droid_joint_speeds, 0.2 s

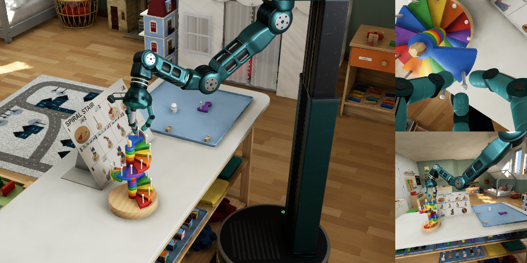R joints -23 48 77 29 -93 141, 583 272 298, 4 1 -100, -32 -95 -3, 22, tips 0 -19 152, 17 10 152, -16 9 152. Torso joints 704. Base. Camera 441 1986 1327, -3 -85 -52, -100 4 1

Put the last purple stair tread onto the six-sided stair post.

[0.13, -0.02, 0.51, 0.15, -0.42, 0.04, 0.85, 0.000, 0.000, 0.000, 0.000, 0.000, 0.000, 0.000, 0.000, 0.000, 0.000, 0.000, 0.000, 0.00]
